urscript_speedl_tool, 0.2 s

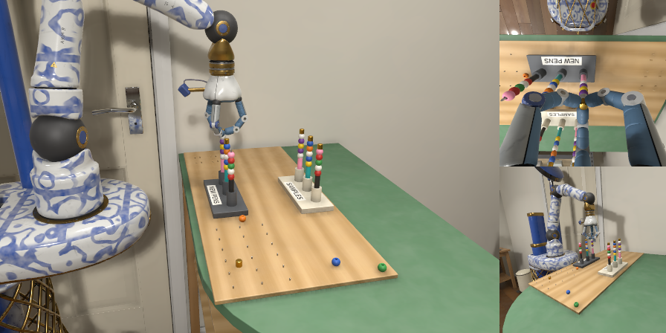R -63 291 934, 0 100 -1, 29 1 96, 7, tips 0 -11 131, 11 6 131, -9 5 131. Base. Camera 446, 0 37 93, 100 -1 0

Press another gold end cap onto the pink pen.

speedl(in_tool([0.005, -0.001, 0.016, 0.00, 0.00, 0.00]), a=5)
rq_move(244)
set_thumb([0.000, -0.020, 0.008])
set_index([0.025, 0.014, 0.016])
set_middle([-0.023, 0.012, 0.012])
set_base([0.000, 0.000, 0.00])
